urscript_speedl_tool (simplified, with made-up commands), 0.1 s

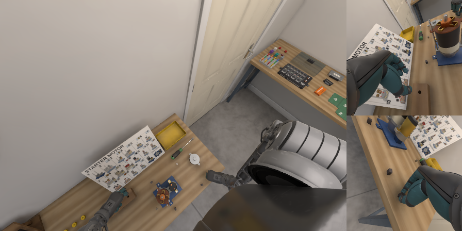R 251 1005 18, 4 99 15, -96 0 26, 0, tips 15 36 124, 17 57 125, 7 44 66, -10 41 58. L -275 854 -99, 0 100 0, -37 0 -93, 38, tips 15 -20 124, 23 -73 125, 6 -73 125, -10 -40 66. Base. Camera 1026, 0 90 43, 100 0 0

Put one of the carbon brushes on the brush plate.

right: speedl(in_tool([0.031, 0.078, -0.116, -0.02, 0.00, -0.09]), a=5)
right: rq_move(255)
right: set_thumb([0.000, 0.000, 0.000])
right: set_index([0.000, 0.000, 0.000])
right: set_middle([0.000, 0.001, -0.014])
right: set_ring([0.000, 0.000, 0.000])
left: speedl(in_tool([0.000, 0.000, 0.000, 0.00, 0.00, 0.00]), a=5)
left: rq_move(155)
left: set_thumb([0.000, 0.000, 0.000])
left: set_index([0.000, 0.000, 0.000])
left: set_middle([0.000, 0.000, 0.000])
left: set_ring([0.000, 0.000, 0.000])
set_base([0.000, 0.000, 0.00])
